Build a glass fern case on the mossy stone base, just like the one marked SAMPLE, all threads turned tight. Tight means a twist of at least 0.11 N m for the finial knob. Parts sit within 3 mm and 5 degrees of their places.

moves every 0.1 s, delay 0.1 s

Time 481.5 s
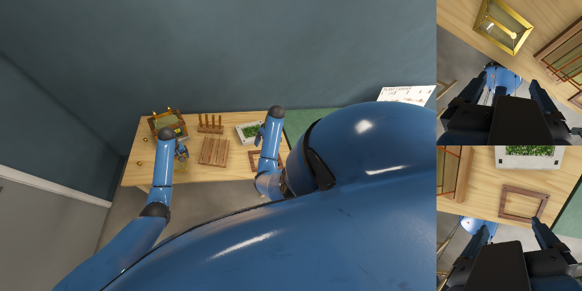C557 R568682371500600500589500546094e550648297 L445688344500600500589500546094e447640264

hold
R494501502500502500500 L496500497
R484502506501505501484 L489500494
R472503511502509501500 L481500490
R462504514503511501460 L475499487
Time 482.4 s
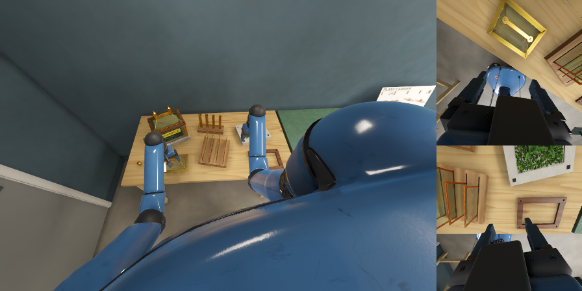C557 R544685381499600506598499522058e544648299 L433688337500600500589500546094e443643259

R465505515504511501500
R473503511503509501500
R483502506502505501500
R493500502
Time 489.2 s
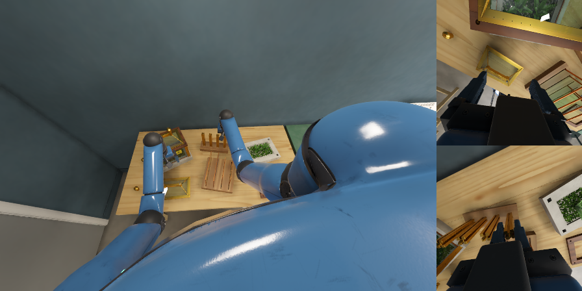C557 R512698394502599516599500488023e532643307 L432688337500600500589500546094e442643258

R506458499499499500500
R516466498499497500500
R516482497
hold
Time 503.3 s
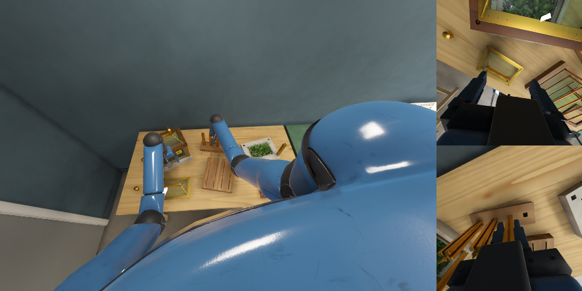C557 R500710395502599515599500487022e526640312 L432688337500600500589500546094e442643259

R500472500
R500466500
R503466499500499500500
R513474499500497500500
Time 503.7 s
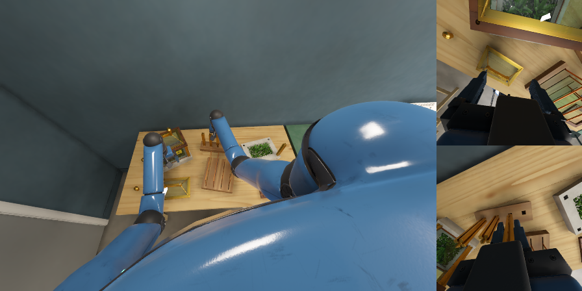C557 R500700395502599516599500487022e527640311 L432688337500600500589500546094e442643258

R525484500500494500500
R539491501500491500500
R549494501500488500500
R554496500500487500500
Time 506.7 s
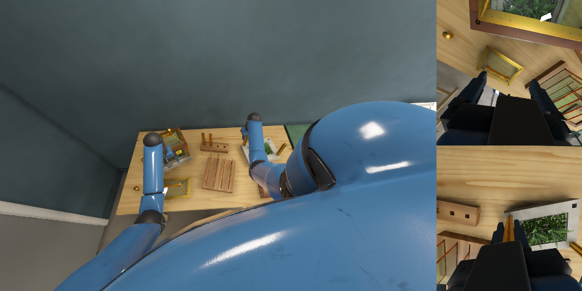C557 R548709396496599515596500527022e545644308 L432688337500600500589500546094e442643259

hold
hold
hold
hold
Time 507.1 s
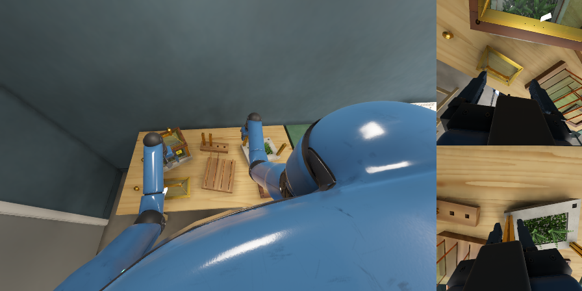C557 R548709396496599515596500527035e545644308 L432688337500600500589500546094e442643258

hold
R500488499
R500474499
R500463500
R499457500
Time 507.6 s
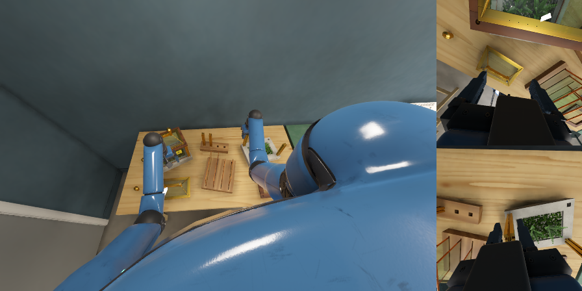C557 R548703396496599515596500527035e545644307 L432688337500600500589500546094e442643258

R495459500500501500500
R488468500500503500500
R477480500499505500500
R468491500499506500500
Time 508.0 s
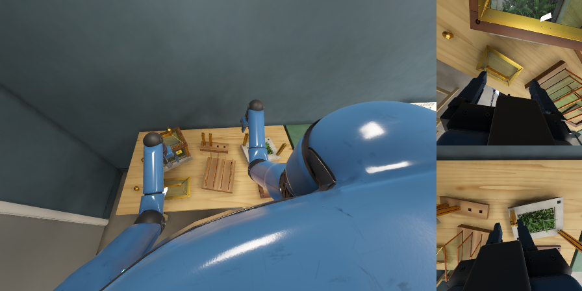C557 R544685396497599516597499523035e544643309 L432688337500600500589500546094e442643259

R459499501500507500500
R453504500500508500500
R450505500500509501500
R450505500500509501500
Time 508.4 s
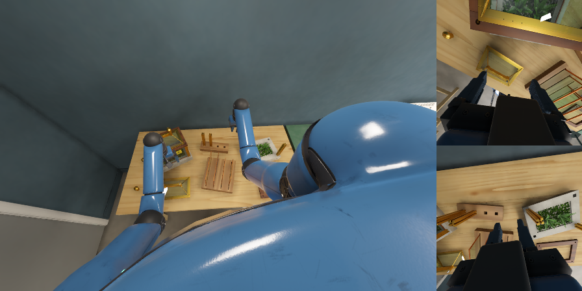C557 R525685396499599516599499512035e538643309 L432688337500600500589500546094e442643258

R451505500500509500500
R451505501500509500500
R451505500500509501500
R453504500500509501500
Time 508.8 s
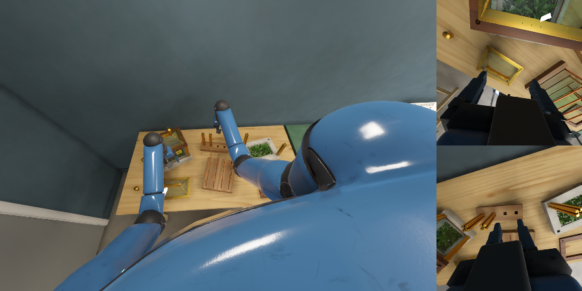C557 R506687397501599516600499499035e529640312 L432688337500600500589500546094e442643259

R462504500500507501500
R472503500500505500500
R486501500
R496499499
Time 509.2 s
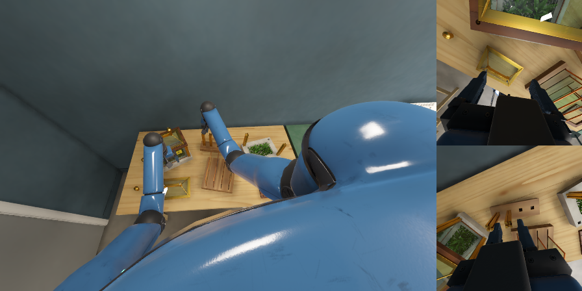C557 R488689397502599515599500488035e521636315 L432688337500600500589500546094e442643259

hold
hold
hold
hold
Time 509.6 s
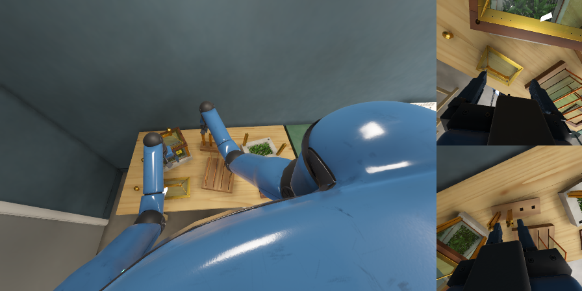C557 R487689397502599515599500488035e520636315 L432688337500600500589500546094e442643259

R500509501
R500519501
R500527500501500501500
R500531500
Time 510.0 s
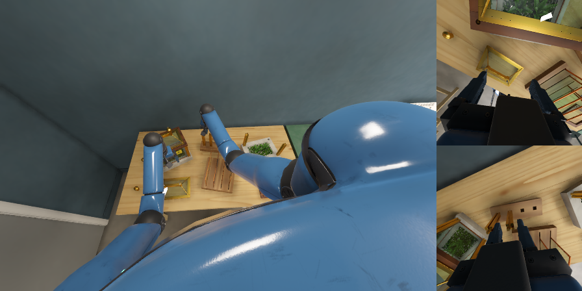C557 R488695397502599515599500488035e521636316 L432688337500600500589500546094e442643259

R501530500500500500500
R500525500
R500519499
R500514499
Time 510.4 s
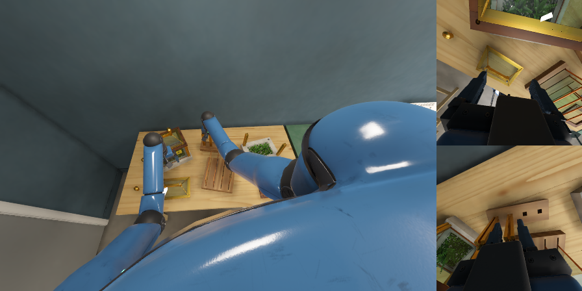C557 R487706397502599515599500488035e520635316 L432688337500600500589500546094e442643258

R500507500
hold
hold
R500499499500500500465
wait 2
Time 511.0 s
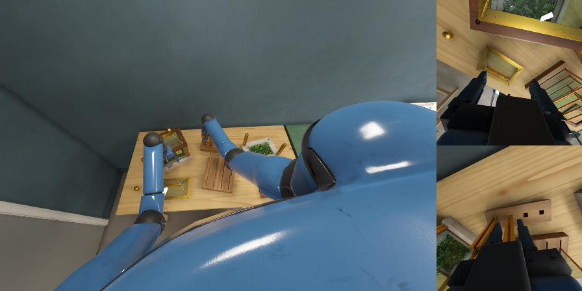C557 R488710397501599516599500488035e520635317 L432688337500600500589500546094e442643259

R500500500
hold
hold
hold
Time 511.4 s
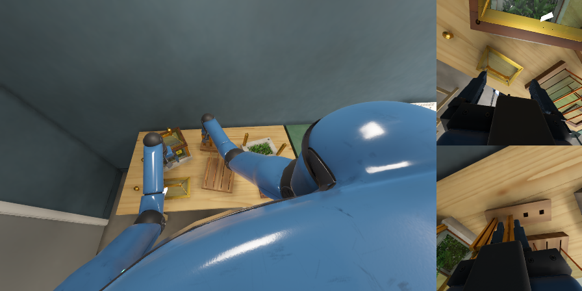C557 R487710397502599516599500488022e520635317 L432688337500600500589500546094e442643259

hold
R500487500
R500474500
R500467500
R502466499
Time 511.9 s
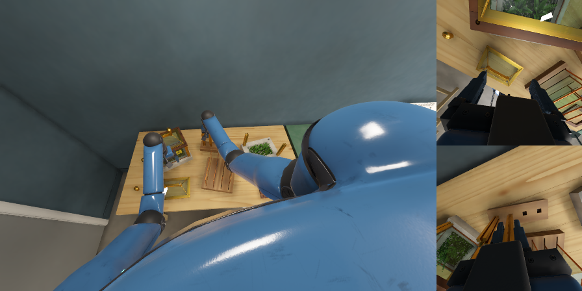C557 R488703397501599516599501488022e520636316 L432688336500600500589500546094e442643258

R509474496500499500500
R518485491500497500500
R530492485500495500500
R540494481500494500500
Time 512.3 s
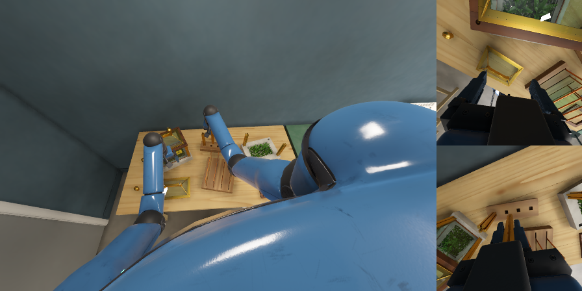C557 R493693394501599516600501491022e523639312 L432688337500600500589500546094e442643258

R545496478500493500500
R546497477500492500500
R546498477500492499500
R546498477500493499500
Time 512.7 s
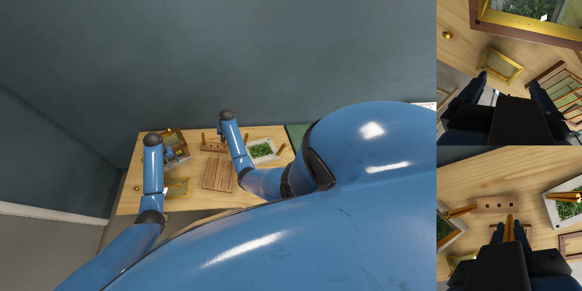C557 R513691385498599516600501503022e533646300 L432688337500600500589500546094e442643259

R545499478500493500500
R546499477499492500500
R546499477499492499500
R546500477500493499500
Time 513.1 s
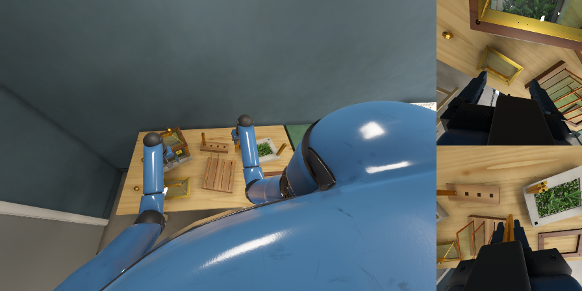C557 R534691375497599516599501515022e541651289 L432688337500600500589500546094e442643258

R545501478500493499500
R544502479500493499500
R535504483500494500500
R524506488500496500500
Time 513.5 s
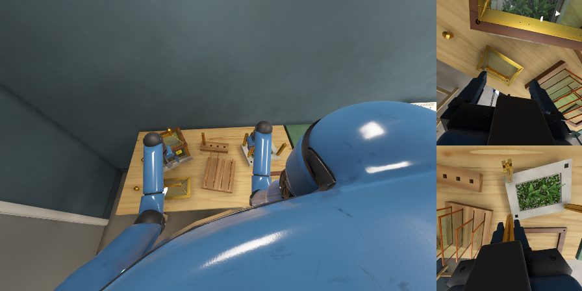C557 R551691366496599516597500524022e544652280 L432688337500600500589500546094e442643259

R513505494
hold
hold
hold
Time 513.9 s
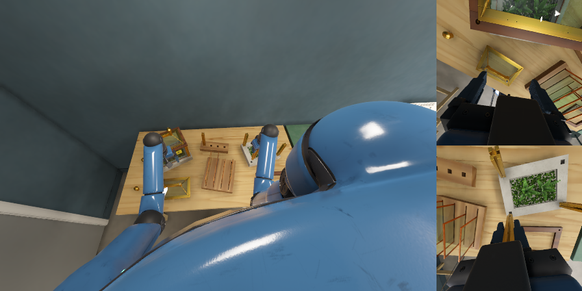C557 R558693363495599516596501528022e545653277 L432688337500600500589500546094e442643259

hold
R500510499
R501520499499500500500
R501521499
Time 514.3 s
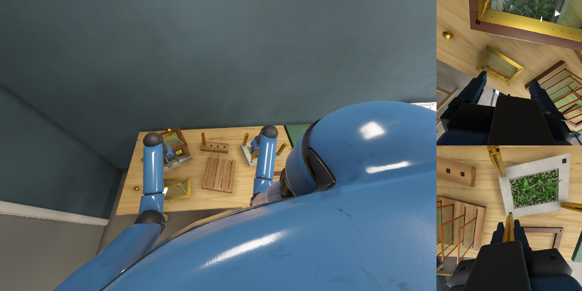C557 R558695363495599516596500527022e545653277 L432688337500600500589500546094e442643259

R500517499500500499500
R499514499
R499513499
R501514499
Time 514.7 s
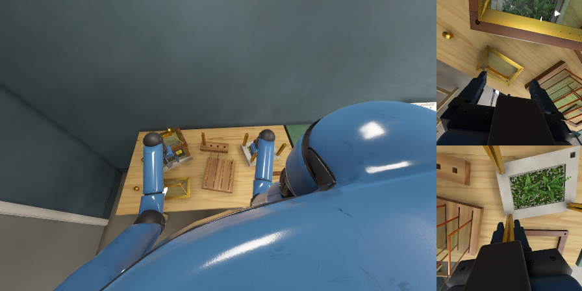C557 R558704363496599515596500528022e545653276 L432688337500600500589500546094e442643258

R501513499
R500508500
hold
hold
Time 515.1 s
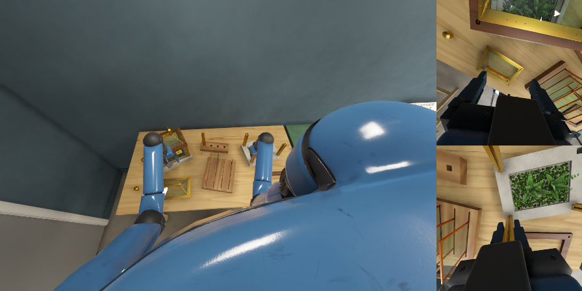C557 R558709363496599515596500528022e544653275 L432688337500600500589500546094e442643259

hold
R500500499500500500513
hold
hold
hold
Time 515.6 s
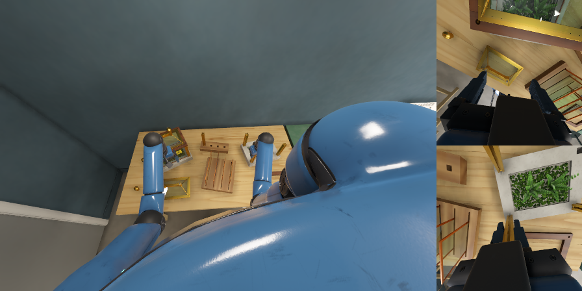C557 R558709363496599515596500528022e544653275 L432688337500600500589500546094e442643259

hold
hold
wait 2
R500486500
R500472500
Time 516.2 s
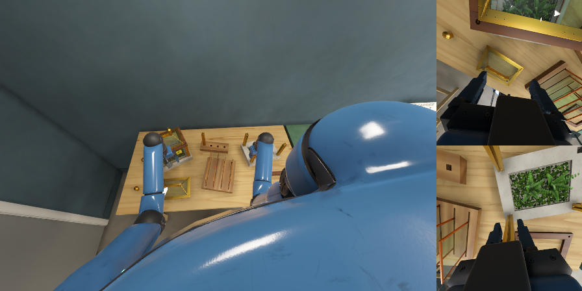C557 R558709362496599515596500528035e544653275 L432688337500600500589500546094e442643259

R500460500
R499454501
R493459503500501500500
R486469506500503501500
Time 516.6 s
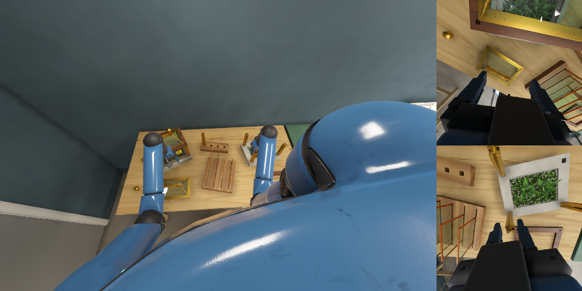C557 R557693363496599515596500528035e545653277 L432688337500600500589500546094e442643259

R474482512501504501500
R464493516501505500500
R457500519501506500500
R453503521502506501500
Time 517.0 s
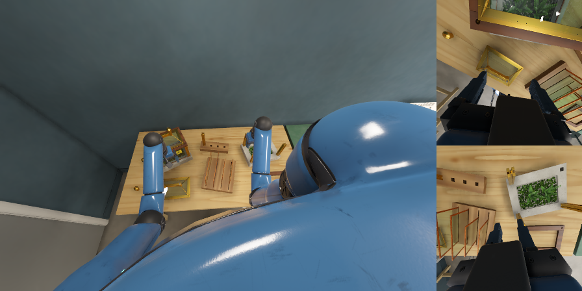C557 R546684368497598517598500522035e544652282 L432688337500600500589500546094e442643259

R451504522502506501500
R452504521502506501500
R452504521503507501500
R452504522503507501500
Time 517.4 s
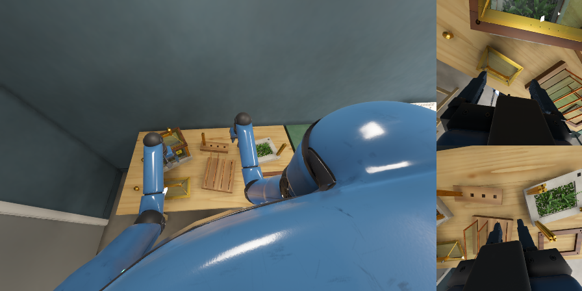C557 R525685377498598520599500512035e539650290 L432688337500600500589500546094e442643259

R452504522502506500500
R452503521502506500500
R452503521503507501500
R452504522503507501500
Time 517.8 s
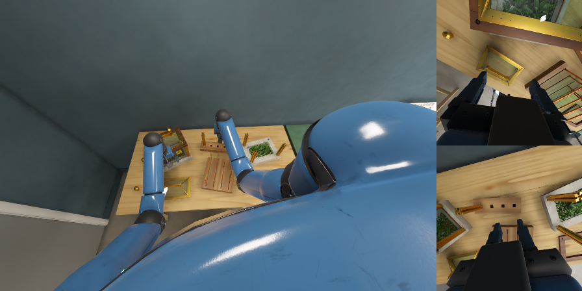C557 R504687386500597523600499502035e531647300 L432688337500600500589500546094e442643259

R452504521502506500500
R454503520502506500500
R462502517502505501500
R473501513502504501500
